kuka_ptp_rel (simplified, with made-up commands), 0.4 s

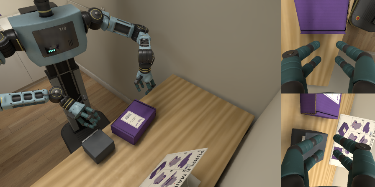R joints 67 46 -103 122 4 -49 79, 486 -37 150, 70 43 -57, 49 30 82, 19, tips 18 -18 131, 19 18 131, -19 18 131, -19 -18 131. L joints 48 56 -49 104 69 -98 57, 467 291 169, 0 0 -100, -94 -33 0, 30, tips 19 23 131, 19 -23 131, -19 -23 131, -19 23 131. Torso joints 768. Base. Camera 1038 -173 865, -56 43 -70, 61 79 0

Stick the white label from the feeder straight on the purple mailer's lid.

END
